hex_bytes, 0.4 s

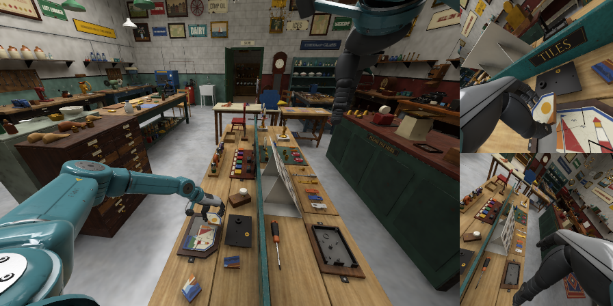R 209 74 313, 0 100 0, 55 0 84, 96, tips 15 -12 123, 21 106 124, 4 106 125. L -71 586 501, 0 100 0, -91 0 -42, 47, tips 14 -13 124, 21 -77 125, 4 -73 125. Base. Camera 663, 0 47 88, 100 0 0

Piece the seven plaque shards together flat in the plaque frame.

800800800800800800000800800800800800800800800800800800800800800800AA4800800800800800800800800800777AE8761
